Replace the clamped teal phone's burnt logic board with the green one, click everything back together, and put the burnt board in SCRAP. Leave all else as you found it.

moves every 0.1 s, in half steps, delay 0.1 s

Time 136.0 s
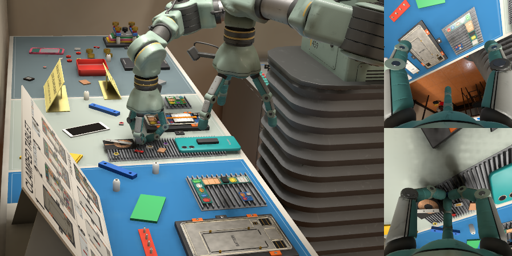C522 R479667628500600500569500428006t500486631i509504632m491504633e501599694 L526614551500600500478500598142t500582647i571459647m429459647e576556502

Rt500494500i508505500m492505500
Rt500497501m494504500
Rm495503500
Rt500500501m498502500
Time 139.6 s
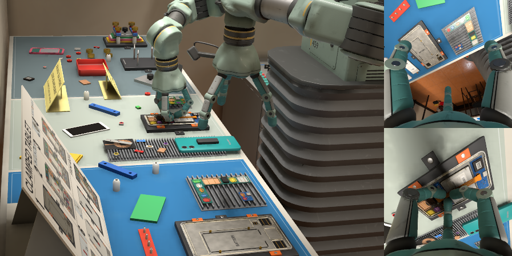C522 R496665665514599503569493427008t500487633i510506633m490506633e510596729 L526614552500600500478500598142t500582647i571459647m429459647e576556502

Rt500499500i495497500m500500499
Rt500502499i498499498m504499497
Rt500504498i497498497m506497496
Rt500505498i497498497m507497496
Ri497499498m506497497
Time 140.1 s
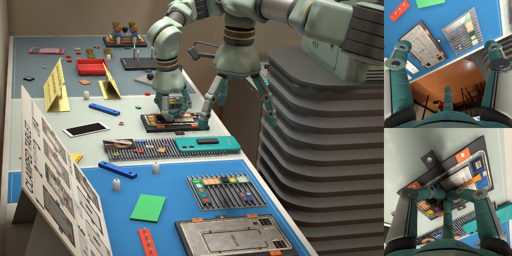C522 R496665665514599503569493428003t500487632i505502631m492505633e510596729 L526614552500600500478500598142t500582647i571459647m429459647e576556502

Rt500503499i498500499m505497498
Rt500503498i497499498m506496496
R503494501t500504498i496499498m507496496
R503492501t500505497i495498497m508495495
R503488501t500503499i498500499m505497497
R503486501t500504498i497499498m506496496
R503482501t500505497i495498497m508495495
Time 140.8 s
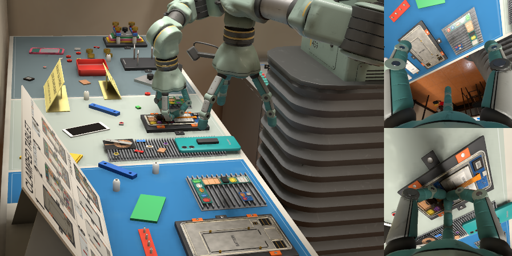C522 R496664665514599503569493428002t500488633i505502632m492505634e510596729 L526614552500600500478500598142t500582647i571459647m429459647e576556502

R501482502i496499498m506496496
R501478502t500503498i497499498
R500474500
R500478500i496499498
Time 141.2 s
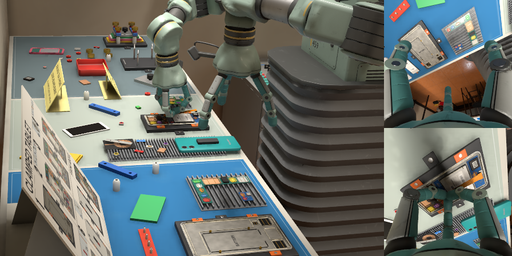C522 R496661665514599503569493428000t500489633i505501632m493504633e510594729 L526614552500600500478500598142t500582647i571459647m429459647e576556502

hold
hold
hold
R502492499
R500488496499502503500
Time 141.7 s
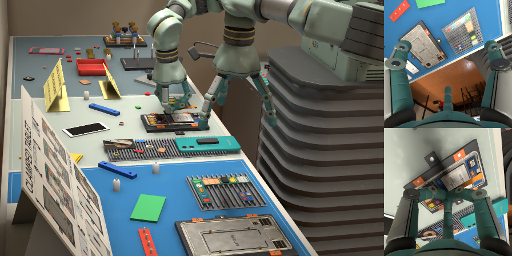C522 R496659665514599503569493428000t500489633i505501632m493504633e509593730 L526614552500600500478500598142t500582647i571459647m429459647e576556502

R500488483498502505500
R495490467498504505500
R490492444498504505500
R486494424498504505500
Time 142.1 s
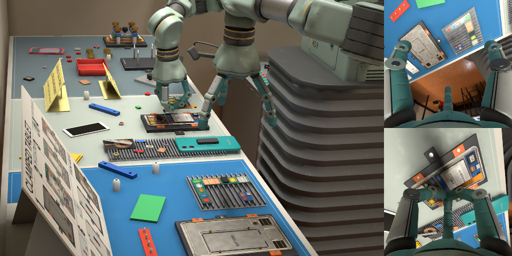C522 R495657662512599502568494427000t500489633i505501632m493504633e509592728 L526614552500600500478500598142t500582647i571459647m429459647e576556502

R481496406499504507500
R481498400499504507500
R483500405499504507500
R487502419496504506500
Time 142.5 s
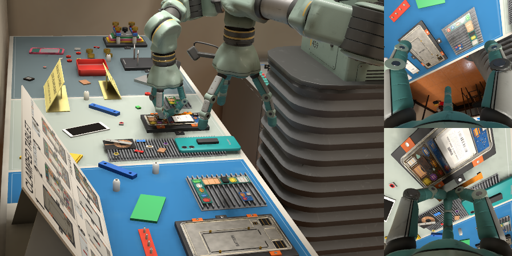C522 R491657647508600501566496425000t500489633i505501632m493504633e503594714 L526614552500600500478500598142t500582647i571459647m429459647e576556502

R490514444496504506500
R494526464496504506500
R498536484498502505500
R500538494498502505500
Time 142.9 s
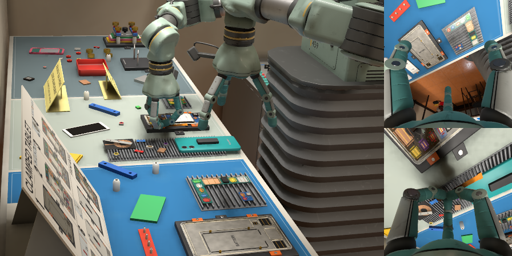C522 R489659634505600500564497423000t500489633i505501632m493504633e501596703 L526614551500600500478500598142t500582647i571459647m429459647e576556502

R503532501
R501522502m505497497
R503512503t500500499i500502499m501499498
Rt500495499i507506500m495503499
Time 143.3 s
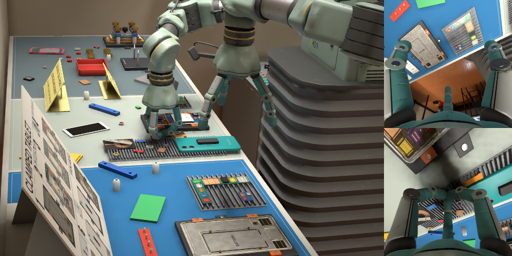C522 R488666633503600499564497423000t500489633i505501632m493504633e502600702 L526614551500600500478500598142t500582647i571459647m429459647e576556502

Rt500492500i511508500m490506499
R501498502t500492501i510507501m490506500
Rt500493500i508505501
Rt500495501i504502501
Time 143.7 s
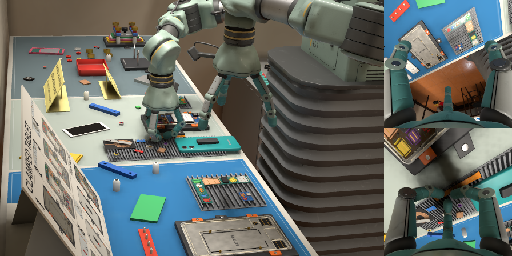C522 R489667633503600499564497423017t500482632i514508632m486508632e502601703 L526614551500600500478500598142t500582647i571459647m429459647e576556502

hold
hold
hold
hold
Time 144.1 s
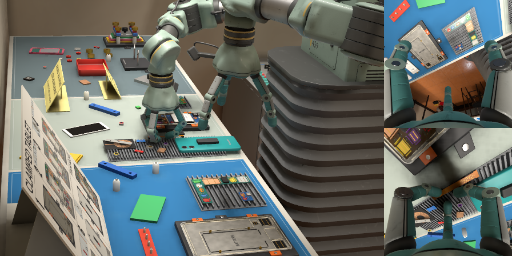C522 R488667633503600499564497423026t500478633i518510633m483510632e502601702 L526614551500600500478500598142t500582647i571459647m429459647e576556502

Rt500501500
hold
R502496499t500502500
R501496497
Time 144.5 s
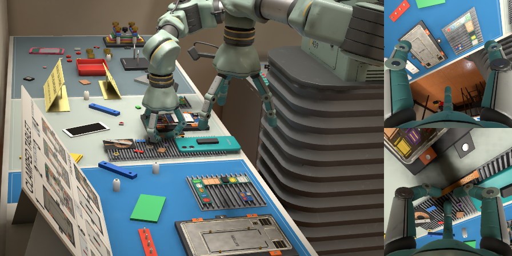C522 R488667633503600499564497423025t500478633i518510633m483510632e502601702 L526614551500600500478500598142t500582647i571459647m429459647e576556502

R502496495t500502500
R500496496t500494499i505503500m495503500
hold
Rt500495500
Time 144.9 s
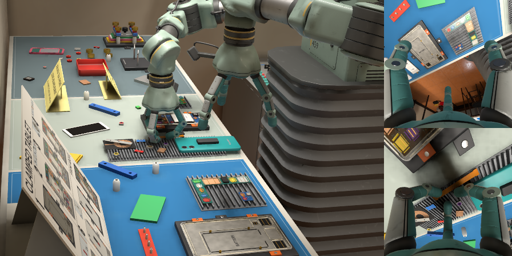C522 R488666632503600499564498423030t500477632i520511633m481511632e502601702 L526614551500600500478500598142t500582647i571459647m429459647e576556502

R503498501
hold
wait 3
R501488502
R502476504500498500500t500505500i496498500m504498500
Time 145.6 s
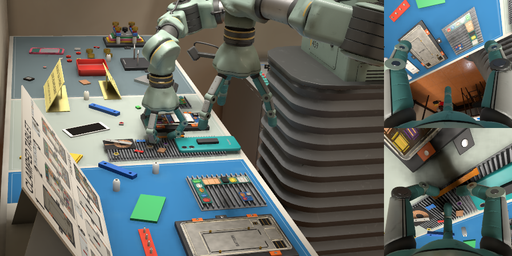C522 R488666632503600499564497423036t500474633i523513633m478513632e502601701 L526614551500600500478500598142t500582647i571459647m429459647e576556502

R500462506500486500500t500504498i496498498m504498498
R503458512501472502500t500510495i488493493m512493493
R502464521501460502500t500501499i497499499m502499499
R500476532499458503500t500506497i491495495m509495495
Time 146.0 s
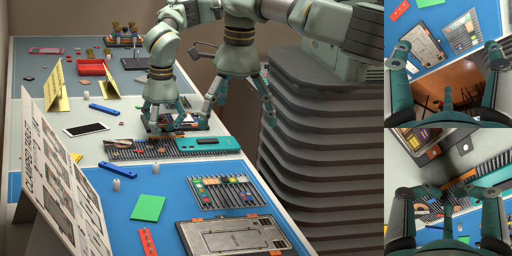C522 R488660633502600499572498430020t500481630i515509629m485509629e501597702 L526614551500600500478500598142t500582647i571459647m429459647e576556502

R500488548499458503500t500498503i504502504m496502504
R500496558499458503500t500502500i497498500m503498500
R498498565501458502500t500497503i505503504m495503504
R497498566501456502500i504502502
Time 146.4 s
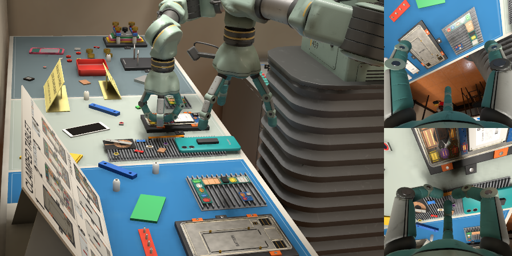C522 R488659641501600499588499452018t500482631i514508630m486508630e502592709 L526614551500600500478500598142t500582647i571459647m429459647e576556502

R497498568501456502500
R499498567501458502500
R498496565501458502500t500499500
R500496563502458504500
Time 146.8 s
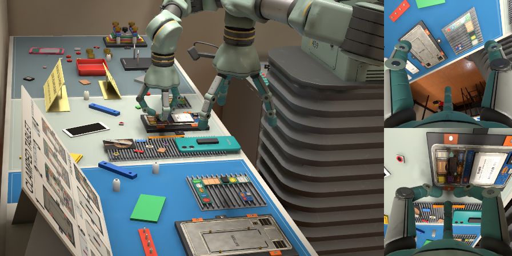C522 R487659654500600500597500477025t500480633i518510632m483510632e505589720 L526614552500600500478500598142t500582647i571459647m429459647e576556502

R499498556500458504500
R500500548499458503500
R499506535501458502500
R500514522501458502500
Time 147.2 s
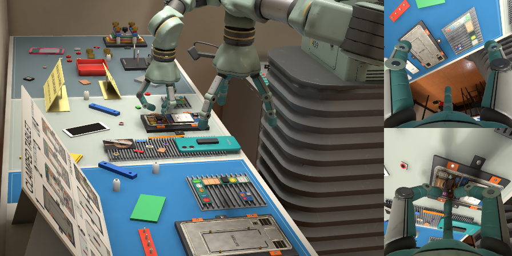C522 R487659663498600499600502504026t500479632i518510632m482510632e508587729 L526614552500600500478500598142t500582647i571459647m429459647e576556502

R502524510501468502500
R502528504501478502500
R503528501
R502522499
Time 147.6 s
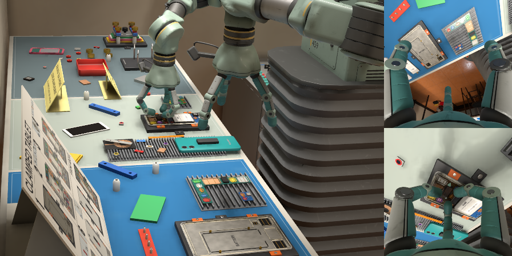C522 R487663665497600500597503523026t500479632i518510632m482510632e509587731 L526614552500600500478500598142t500582647i571459647m429459647e576556502

R503512501
R503504501500500500500
Rt500504500i497499501m503498501
Rt500505500i496498501
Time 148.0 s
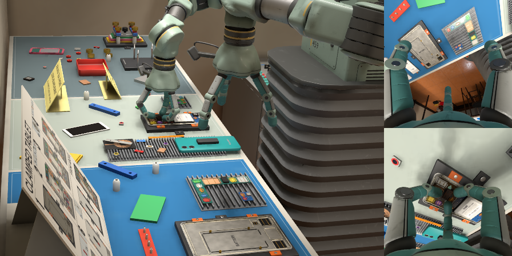C522 R487665665496600500597504524025t500479632i518510632m483510632e509589731 L526614552500600500478500598142t500582647i571459647m429459647e576556502

Rt500505500m504498501
Rt500504500i500501500m499501500
Rt500504500i500501500m499501500
Rt500504500
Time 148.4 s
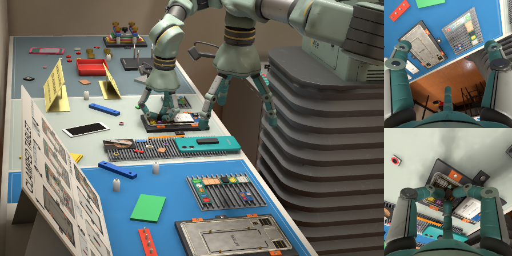C522 R487665665497600500597503524019t500485632i517509632m483509632e509589730 L526614552500600500478500598142t500582647i571459647m429459647e576556502

Rt500499500
Rt500501498i495497497m505497497
hold
Rt500502499m505497498
Rt500503499i495497498m503498499
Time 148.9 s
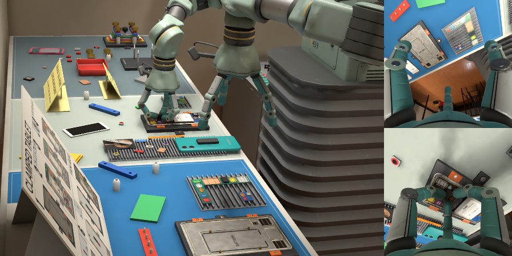C522 R487665665497600500597503524017t500486631i516510631m486508630e509589730 L526614552500600500478500598142t500582647i571459647m429459647e576557502

Ri494496498m504498499
Rt500504498i494496497m505497498
Ri493495496m505497497
Rt500505497i492495495m506496496
hold
Rt500506497i491494495m508496495
Rt500506496i490494494m508495494
hold
Rt500507496i489493493m510494494
Rt500508495i488492492m510494492
hold
Rt500509494i487492491m512493491
hold
Rt500510494i485491490m513492490
hold
Rt500511493i484490489m514491489
hold
Ri483489487m516491487
R502498499t500512492
R502494499i482489486m517490486
R502490499
R502486499t500513491i481488485m518489485
R502482499t500514490i480488483m518489483
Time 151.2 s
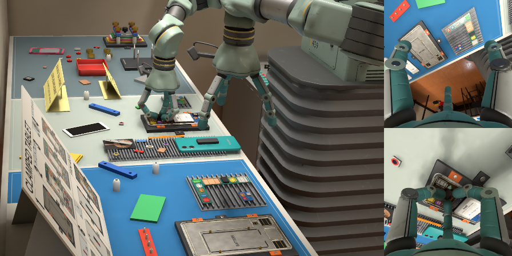C522 R487665665497600500597503524016t500486632i516509632m486508631e509589730 L526614552500600500478500598142t500582647i571459647m429459647e576557502

R502478499
R502468499t500515488i479487481m520489481
R503470503
R501476502t500516488i478487480m521488480
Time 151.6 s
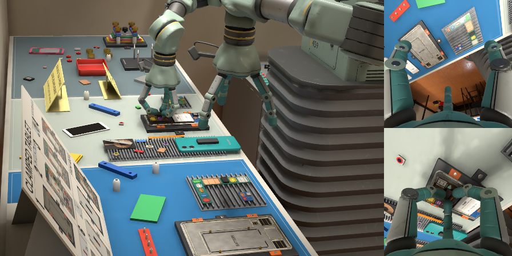C522 R487662665496600500597504524016t500486632i516509633m486508632e509587731 L526614552500600500478500598142t500582647i571459647m429459647e576556502

Rt500516487i477486479m521487479
hold
Rt500517487i476486478m522487478
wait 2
R500492500t500514490i480488483m518489483
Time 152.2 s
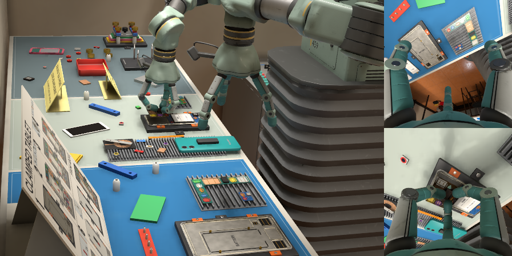C522 R487659665497600500597503524016t500487632i516509633m486508632e509586731 L526614552500600500478500598142t500582647i571459647m429459647e576556502

R497486497t500512492i483489486m516490486
R485484484t500510493i484490488m514491487
R473484470t500509494i486491489m513492489
R456490451t500508494i487492490m512493489
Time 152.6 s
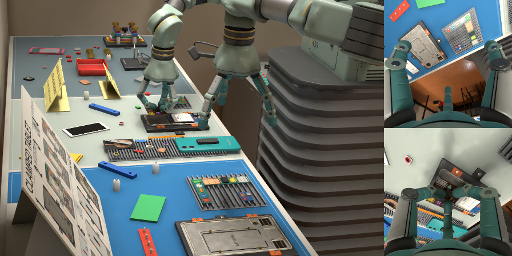C522 R485658663497600500597503524016t500486633i516509633m486508632e509585730 L526614552500600500478500598142t500582647i571459647m429459647e576556502

R442494437t500508495i488493491m511493490
R437502430t500507495
R441508433m510494491
R453524448t500507496i489493492
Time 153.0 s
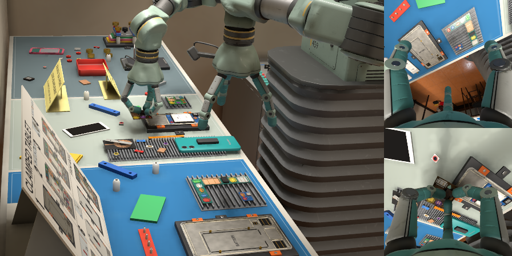C522 R474657652497600500597503524016t500486632i516509633m486508631e504585718 L526614551500600500478500598142t500582647i571459647m429459647e576556502

R468536463498502501500
R484544483
R493544494t500506496i490494492m509494492
R500536500t500507495
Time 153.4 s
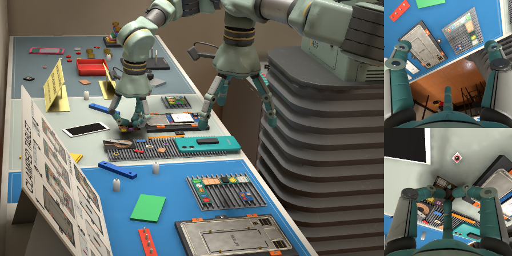C522 R469664646497600499597503523016t500486633i516508633m486507631e501589708 L526614551500600500478500598142t500582647i571459647m429459647e576556502

R503526501t500505497i492496495m507496495
R503512501t500502499i497499499m503499499
Rt500499500i501500500m500501500
Rt500497500i502501500m498501499
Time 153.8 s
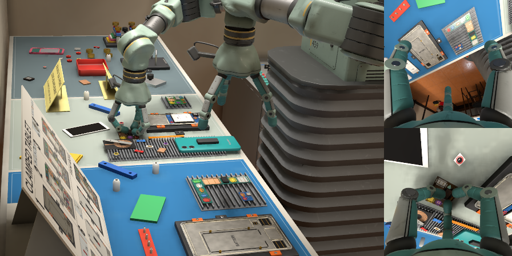C522 R468669646497600499597503523016t500486633i516509633m486507631e502592707 L526614551500600500478500598142t500582647i571459647m429459647e576556502

Rt500496501i504502500m497502500
Rt500495500
Rt500497500i504502501m499501500
Rt500497501i504502501
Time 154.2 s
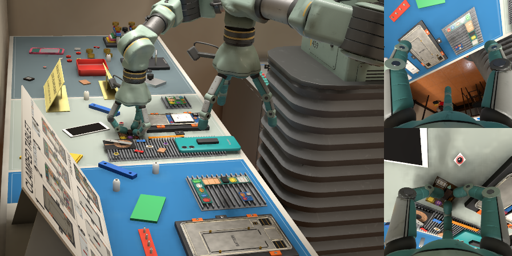C522 R468669646497600499597503523023t500482632i518510632m483509631e502592707 L526614551500600500478500598142t500582647i571459647m429459647e576556502

hold
hold
Ri503501502
R501496502
R501488502t500501500i502501502
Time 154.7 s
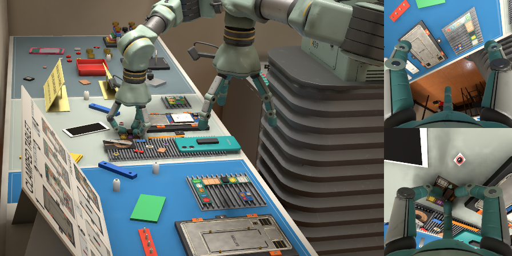C522 R468669646497600499597503523025t500480633i520511632m483509631e502592707 L526614551500600500478500598142t500582647i571459647m429459647e576556502

R502476504t500498500i503502502m499500501
R504458505t500498499i500501500m498501501
R506446509i497500499
R512440523i497499499m498501501
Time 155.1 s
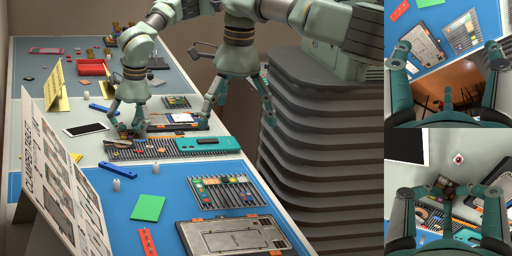C522 R468666646497600499597503523028t500479633i522512634m483509631e501590708 L526614551500600500478500598142t500582647i571459647m429459647e576556502

R522446543m499501501
R532460569
R542476589
R549490605
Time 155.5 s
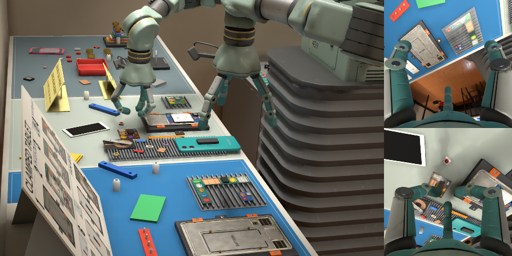C522 R472656652496600499597504523028t500478633i520511633m481510632e503584716 L526614551500600500478500598142t500582647i571459647m429459647e576556502

R552494613
R554498616
R556498616502498499500
R556498616
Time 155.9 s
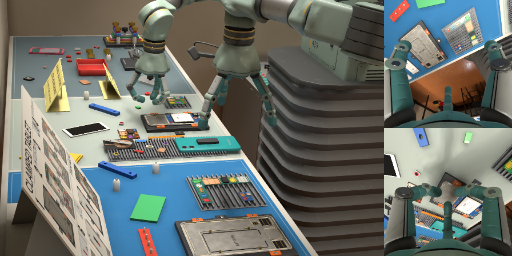C522 R481655672496600499597504523028t500478633i520511633m481511632e512583736 L526614552500600500478500598142t500582647i571459647m429459647e576556502

R555498614
R554498612499500498500
R553498608
R546498593
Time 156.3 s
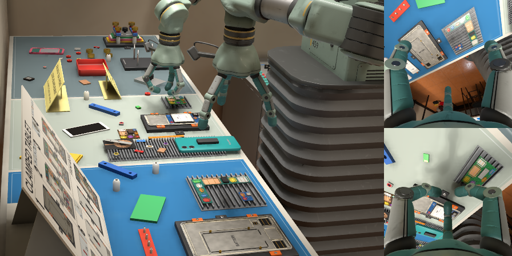C522 R490655693497600499597503524028t500478633i520511633m481511632e526582754 L526614552500600500478500598142t500582647i571459647m429459647e576557502

R538498577
R525498550
R515498531
R507502512
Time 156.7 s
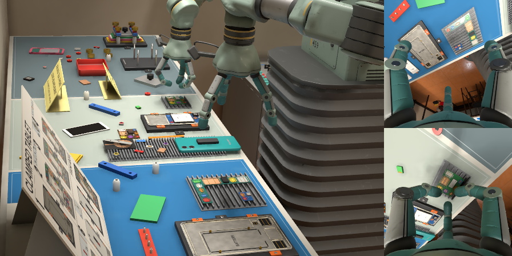C522 R498655708497600499597503524028t500478633i520511633m481511632e539581765 L526614552500600500478500598142t500582647i571459647m429459647e576557502

R504506505
hold
hold
R502498499
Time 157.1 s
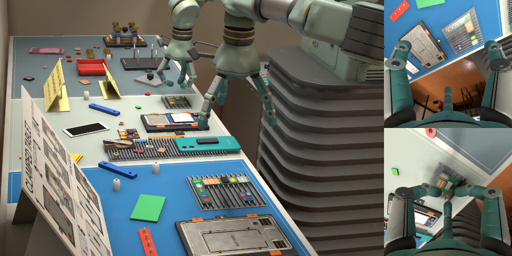C522 R498656709497600499597503524028t500478633i520511633m481511632e541582766 L526614552500600500478500598142t500582647i571459647m429459647e576557502

hold
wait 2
R502516499e491500495
R504534500
R504546500
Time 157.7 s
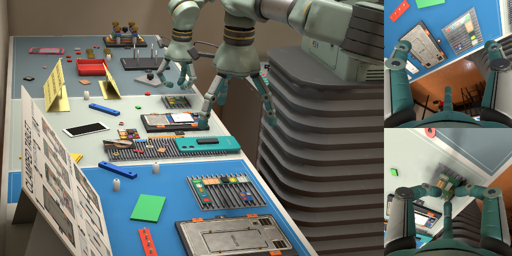C522 R498658709497600499597503524028t500478633i520511633m481511632e540582765 L526614552500600500478500598142t500582647i571459647m429459647e576557502

R504546500
R504536498
R502524499
R502512499
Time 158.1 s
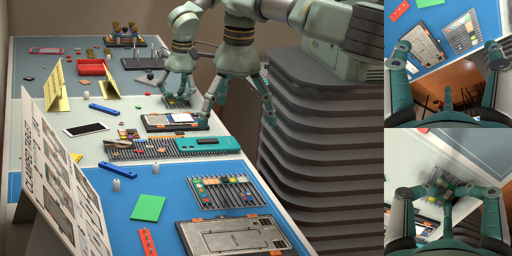C522 R499666709498600499597503524028t500478633i520511633m481511632e539584764 L526614552500600500478500598142t500582647i571459647m429459647e576557502

hold
Ri500500501
Rt500508500i493497501m507497501
Rt500501499i499500500m501500500
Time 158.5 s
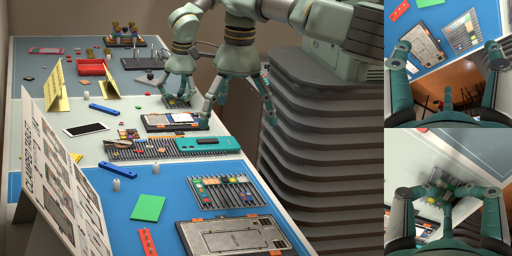C522 R499667709497600499597503524028t500478633i519511632m481510632e539584764 L526614552500600500478500598142t500582647i571459647m429459647e576557502

Rt500503498i496498498m504498498
Rt500503498i495497498m505497498
Ri496498499m504498499
Rt500502500
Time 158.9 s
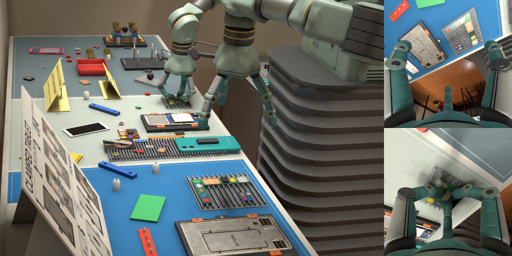C522 R499667709497600499597503524019t500484631i516508630m485508630e539585764 L526614552500600500478500598142t500582647i571459647m429459647e576557502

Rt500501500i496499499m504499499
Ri495498498m505498498
Rt500502499m506498498
Ri494498498
Ri493497497m507497497
Rt500502499
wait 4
R501498502
R501490502
R501476502
R502460499i493498496m507498496
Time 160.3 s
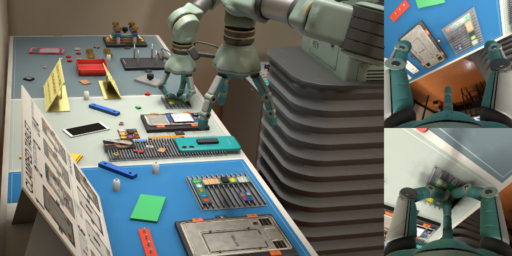C522 R499667710497600499597503524017t500485631i516507631m485507631e539584764 L526614552500600500478500598142t500582647i571459647m429459647e576557502

R502460499
R504474498
hold
Ri494497496m506497496
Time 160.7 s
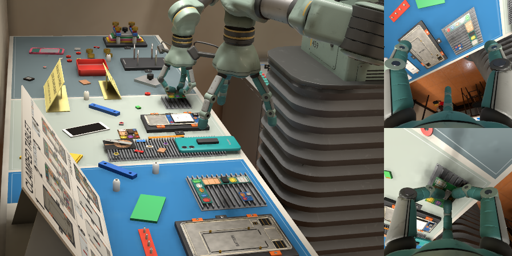C522 R499661710497600499597503524017t500485631i515508631m486508631e540583765 L526614552500600500478500598142t500582647i571459647m429459647e576557502

hold
hold
R502488499
R501480493i494496496
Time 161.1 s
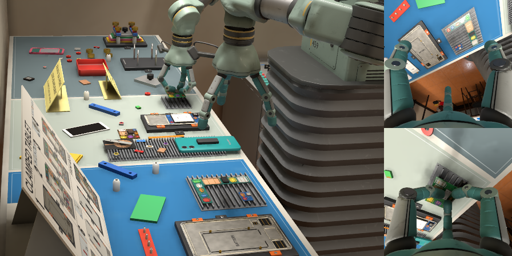C522 R499661710497600499597503524017t500485631i515508631m486508631e540583765 L526614552500600500478500598142t500582647i571459647m429459647e576557502

R496476480
R492478460t500503498
R484484435
R480490413
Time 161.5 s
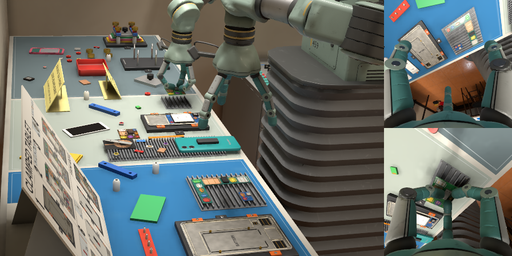C522 R498658706497600499597503524017t500484631i515508631m486508631e538582764 L526614552500600500478500598142t500582647i571459647m429459647e576557502

R474496394m505496497e411498419
R474496383e409500408
R473496379e414504401
R475498385
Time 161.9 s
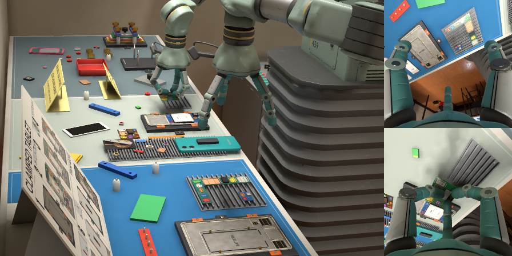C522 R493657689497600499597503524017t500484631i515508631m486507631e523582751 L526614552500600500478500598142t500582647i571459647m429459647e576557502

R478496397
R482502419
R488510444i495496496
R494518468
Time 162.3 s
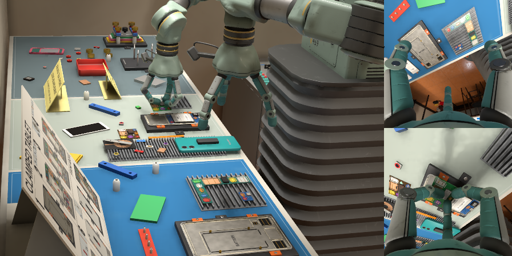C522 R488657670498600500597502524017t500484631i515508631m486507631e512583735 L526614552500600500478500598142t500582647i571459647m429459647e576556502

R498528486
R501530497
R502520499
R503508501
